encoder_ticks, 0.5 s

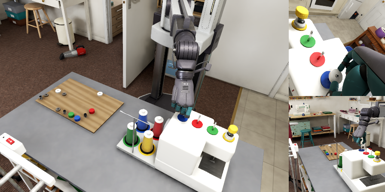R joints -30 93 131 2 -63 -2, 641 365 254, -12 -5 -99, 84 52 -13, 9, tips 17 27 104, 18 68 105, 7 34 78, -8 29 70, -18 31 63. Torso joints 694. Base. Camera 1201 523 798, -65 -39 -65, -56 82 6
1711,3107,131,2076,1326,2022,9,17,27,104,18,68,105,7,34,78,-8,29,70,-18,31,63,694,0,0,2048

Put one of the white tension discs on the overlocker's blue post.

1711,3077,129,2077,1357,2020,0,18,30,103,18,64,104,7,34,78,-9,29,69,-17,31,64,694,0,0,2048
